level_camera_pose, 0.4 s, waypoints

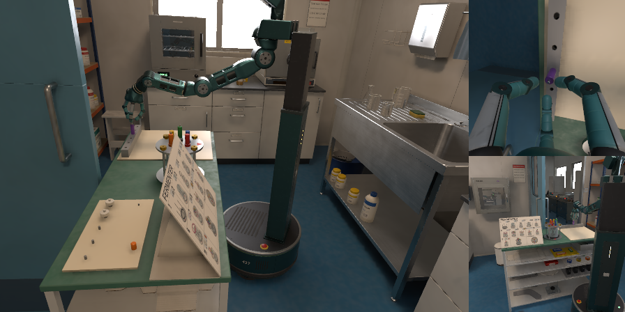R -516 516 1507, -20 98 -2, 91 18 -38, 32, tips 0 -25 153, 21 12 153, -21 12 153. Base. Camera 655, 2 43 90, 100 -5 0
R371629627480598498591518462032t500500500i500500500m500500500 B500500500

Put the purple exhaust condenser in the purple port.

R371639626479598498591518462032
